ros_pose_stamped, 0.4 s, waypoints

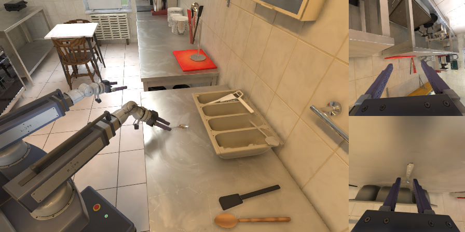R 629 -258 881, 56 -53 -64, 69 73 0, 34. L 694 171 951, 94 0 -34, 0 100 0, 80. Camera 34 -712 1604, 62 43 -66, 58 -82 1
right_pose: {position: {x: 0.6292, y: -0.2582, z: 0.8806}, orientation: {x: 0.336, y: 0.840, z: -0.156, w: 0.396}}
right_gripper: {position: 0.0335}
left_pose: {position: {x: 0.6943, y: 0.1714, z: 0.9507}, orientation: {x: -0.001, y: 0.819, z: 0.000, w: 0.573}}
left_gripper: {position: 0.0797}

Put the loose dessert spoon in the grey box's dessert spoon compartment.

right_pose: {position: {x: 0.6268, y: -0.2550, z: 0.8755}, orientation: {x: 0.338, y: 0.846, z: -0.153, w: 0.384}}
right_gripper: {position: 0.0000}
left_pose: {position: {x: 0.6944, y: 0.1714, z: 0.9506}, orientation: {x: -0.001, y: 0.819, z: 0.000, w: 0.573}}
